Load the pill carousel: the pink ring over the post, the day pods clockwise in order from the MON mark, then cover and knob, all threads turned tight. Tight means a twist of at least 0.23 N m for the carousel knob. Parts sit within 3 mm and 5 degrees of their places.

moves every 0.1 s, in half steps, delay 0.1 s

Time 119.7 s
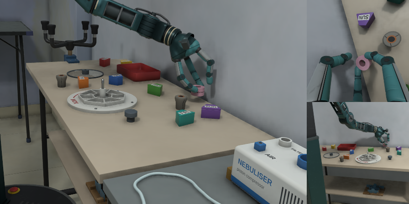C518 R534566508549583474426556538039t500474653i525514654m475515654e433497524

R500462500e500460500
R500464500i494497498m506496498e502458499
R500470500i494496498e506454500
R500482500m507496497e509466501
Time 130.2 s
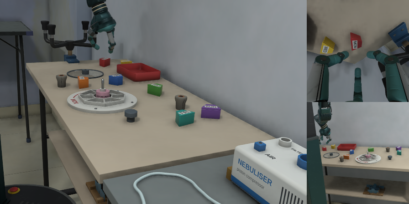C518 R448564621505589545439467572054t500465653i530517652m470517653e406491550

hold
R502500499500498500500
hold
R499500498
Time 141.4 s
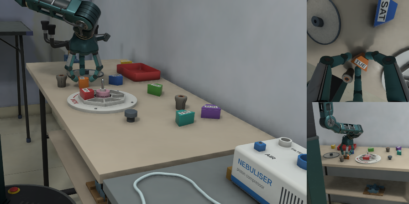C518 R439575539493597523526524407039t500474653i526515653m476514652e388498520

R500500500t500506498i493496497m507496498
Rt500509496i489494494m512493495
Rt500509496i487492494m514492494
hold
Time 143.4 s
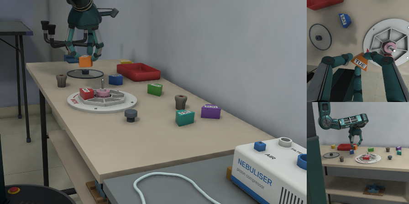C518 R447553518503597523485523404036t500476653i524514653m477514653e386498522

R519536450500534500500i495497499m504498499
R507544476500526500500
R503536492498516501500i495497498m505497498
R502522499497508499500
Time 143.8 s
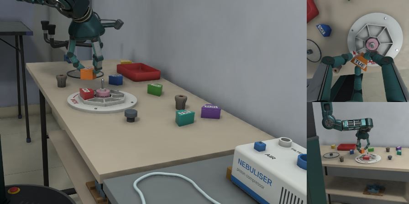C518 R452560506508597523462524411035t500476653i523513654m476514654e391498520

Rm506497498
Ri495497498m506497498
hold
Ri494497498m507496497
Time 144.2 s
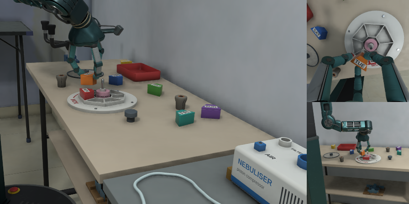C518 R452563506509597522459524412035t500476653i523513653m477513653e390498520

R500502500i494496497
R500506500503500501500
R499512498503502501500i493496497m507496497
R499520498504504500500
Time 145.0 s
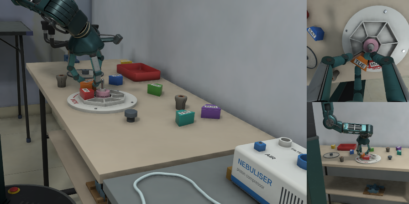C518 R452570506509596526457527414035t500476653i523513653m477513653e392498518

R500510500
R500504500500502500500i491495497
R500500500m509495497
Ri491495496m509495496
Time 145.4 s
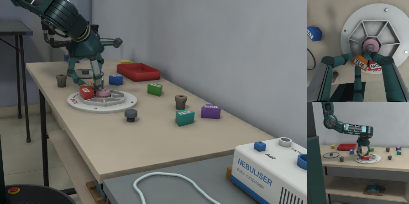C518 R452571506509596526456527414035t500476653i523513653m477513653e393498518

Ri491495496m510494496
Rt500497500i493496496m507496496
R500502500t500492500i498499497m502499497
Rt500492500i500500497m500500497
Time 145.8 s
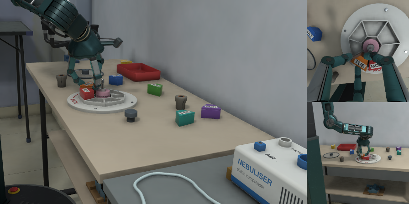C518 R452571506509596526456527414037t500473653i523513652m477513652e393498518

Ri501500498m499500498
Ri501501499m499501499
Ri502501500m498501500
Ri502501501m498501500
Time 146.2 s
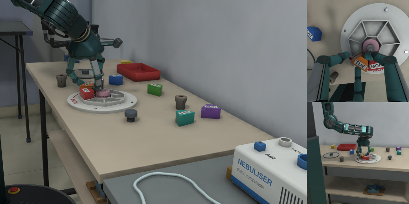C518 R452571506509596526456527414043t500467653i525514650m475514650e393498518

Ri503502501m497502501
Ri503502502m497502502
R500490500
R500478500500498500500i502501501m498501501
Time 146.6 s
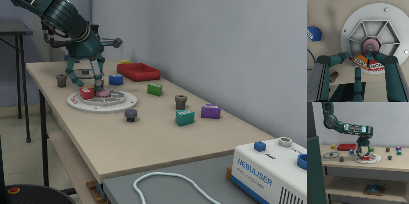C518 R452571506509596526456527414048t500467653i527516652m472516652e393498518

R500458506499494496500
R502442516498488494500t500499500i501501500m499501500
R506446543498476490500t500497500i502501500m498501500
R512464575496466484500
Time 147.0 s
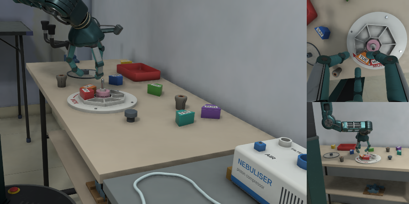C518 R452561508511596525463527411050t500467653i529517652m471517652e390498520

R516484601495460483500
R520494615494458481500
R522500620494456481500
R522500620494456479500
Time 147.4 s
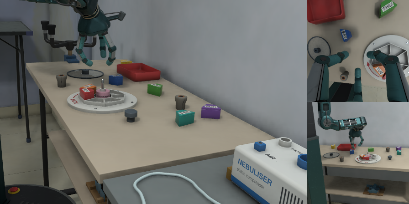C518 R456558530516596524495526403054t500464653i530517652m470518652e385498522

R520500621494456479500
R523500622494458479500
R523502622492458480500
R523502622490458480500
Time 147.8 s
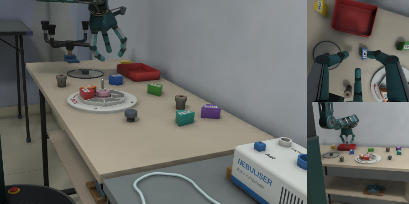C518 R461558560523594524533516407054t500464653i530517652m470518652e389498519

R523500622490458480500
R523500622490458480500
R523500622490456480500
R523500622488456481500
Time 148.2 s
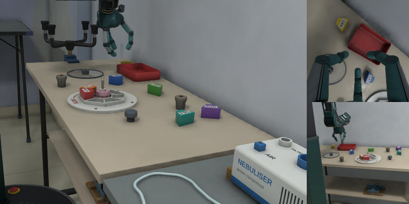C518 R466558586529593524562501422054t500464653i530517652m470518652e403497526

R522502620486458482500
R520504615486460482500
R515514593489462483500
R511524565490468485500
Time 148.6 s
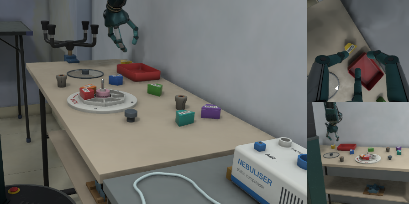C518 R470559608534591524580486442054t500464653i530517652m470518652e414493539

R505526535492478490500
R503520512496488495500
R500512500
hold
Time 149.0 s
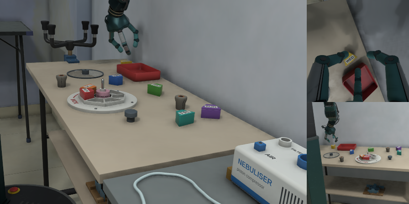C518 R471564615536590524586478455054t500464653i530517652m470518652e421487549

hold
hold
R500506500
R497512499
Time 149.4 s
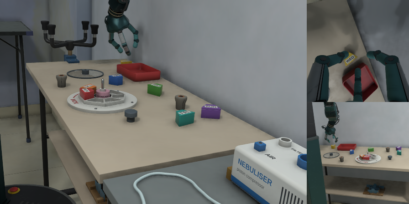C518 R471564615536590524586478454054t500464653i530517652m470518652e421488549

R497522499
R497532499
R498534501
R498532501t500503500i498499500m502499500
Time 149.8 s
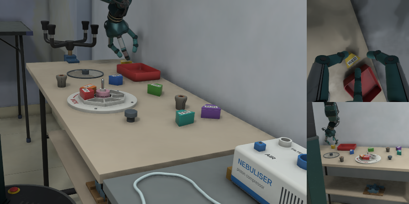C518 R470570615536590524586478454054t500464653i530517652m470518652e422486550

R498524501t500509500i493496500m507496500
R500514500t500502499i498499499m502499499
Rt500506498i493496498m507496498
Rt500504500i497498500m503498500
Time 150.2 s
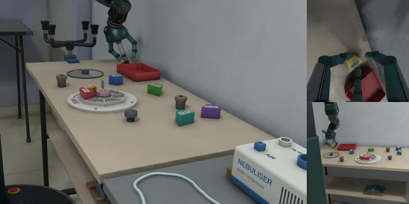C518 R470575615536590524586478454045t500469652i526515652m474515652e425484553

Rt500504501
Rt500503501i498499501m502499501
Rt500501500m502499500
Rt500505497i494496497m507496497
Rt500509496i489494495m512493495
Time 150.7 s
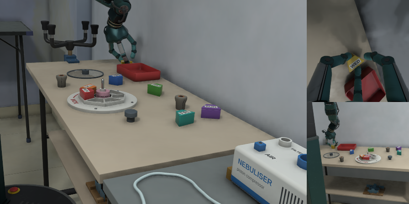C518 R470574615536590524586478454037t500473653i522513652m476514652e425484553

Rt500510496i489494495m513493494
Rt500511496i492495496m513492494
Ri496497499
Rm513493495
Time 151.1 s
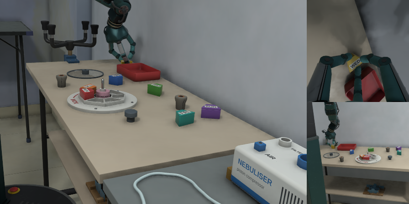C518 R470574615536590524586478454027t500474652i512507647m478513651e425484553

R501490502
R501478502
R500456500499494498500
R499436496496484495500
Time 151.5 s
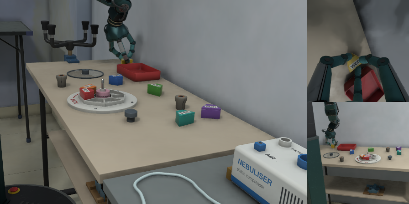C518 R470571615536590524586478455026t500475652i510506647m478513652e422486550

R499424492492468490500
R498424484486454486500
R496444458483446483500
R493468434481440484500
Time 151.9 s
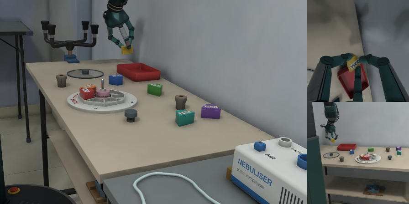C518 R470557613536589527592470476026t500475652i510506647m478513652e419489547

R489488412480438482500
R487498402481440480500
R485502398481440480500
R488502399481438480500
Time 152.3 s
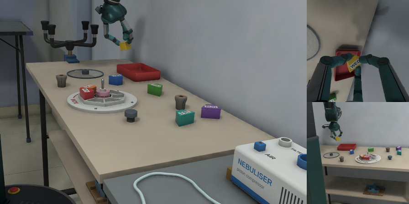C518 R468552596535588531587457522026t500475652i510506647m478513652e413493538

R488502399481438480500
R488502399480440482500
R488502399477440485500
R488502399475440491500
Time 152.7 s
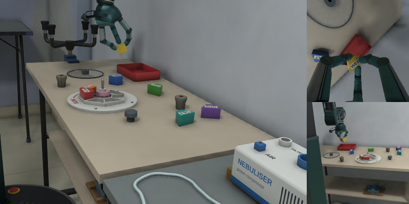C518 R465552574533588535561452563026t500475652i510506647m478513652e403497527

R489502401471440498500
R491500402470440505500
R492500404470442512500
R492502404472444517500
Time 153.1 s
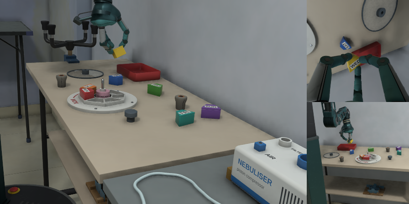C518 R462552553519593530525466590026t500475652i510506647m478513652e397498522

R491502402474442521500
R491502402477442524500
R491502402480442525500
R492504404485440527500
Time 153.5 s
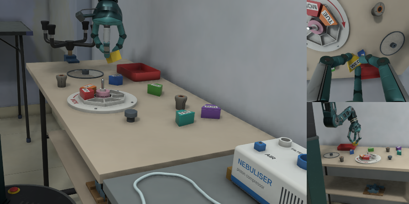C518 R459552529492599514483485597026t500475652i510506647m478513652e398498521

R493512417488442529500
R496520431490444530500
R498536458495450530500
R501546480498458527500
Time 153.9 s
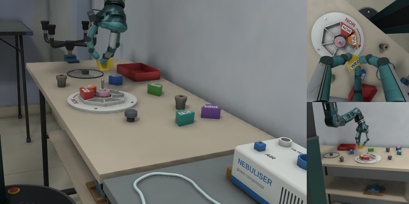C518 R457555513470595500451485586026t500475652i510506647m478513652e400498520

R502536495498474516500
R500522500498488507500
R498510501501496502500
hold
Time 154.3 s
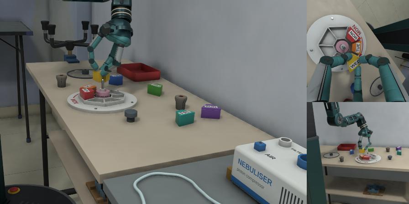C518 R457562510458590491437478574026t500475652i510506647m478513652e405497521

R500500500
hold
hold
R500504500
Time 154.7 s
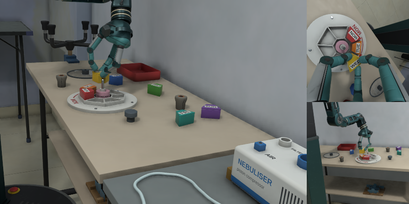C518 R457562510458590491436477574026t500475652i510506647m478513652e405497521

R500510500
R500518500
R500524500502498499500
R500526500
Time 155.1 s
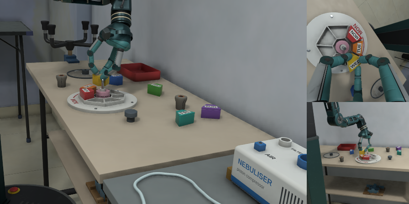C518 R457565510458590491436477574026t500475652i510506647m478513652e405497521

R500524500
R500520500
R500514500
R500510500
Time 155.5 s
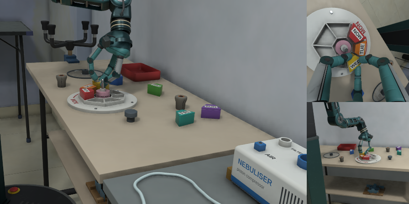C518 R457570510458590492436477573026t500475652i510506647m478513652e406497521

R500506500
hold
hold
R500502500t500507498m510494496
Rt500502499m504498499
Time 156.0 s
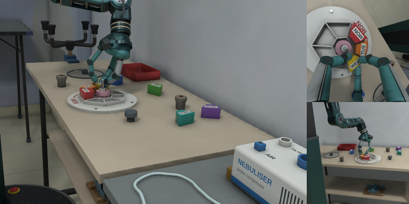C518 R457571510458590492436477573026t500475652i510506647m478513652e407497521

R500502500t500499500m499500500
Rt500498500i501501500
Rt500498500i502501500m499501499
Rt500497500i503502500m499501499
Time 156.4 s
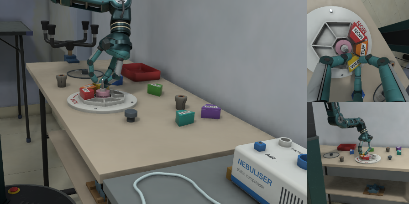C518 R457572510458590491436477573028t500474651i510506647m475514652e407497521

Rt500492501i508505502m496502500
R500500500t500490501i513507503m495503500
R500490500t500489502i513508504
R502476499499502498500t500489502i510506503m499501500
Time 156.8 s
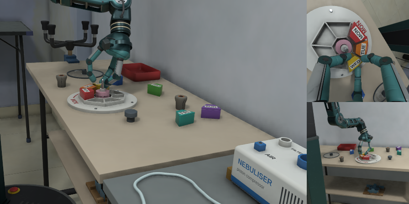C518 R457572510458590491436477573037t500472651i517510649m472516652e407497521

R502456499496510495500t500491502i507504502
R503442501492520490500t500498500i506503501m499500500
R513448506486534480500t500502500
R528462510480548471500t500504500
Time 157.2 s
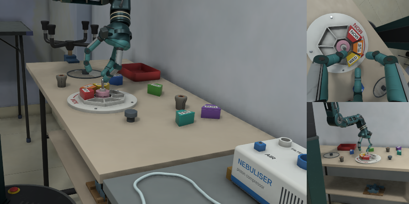C518 R458561510463593492443484581054t500461653i529517652m470517652e404497521

R545480515479556469500t500503500
R559494519483558468500
R565500522484560465500
R564500520488560464500
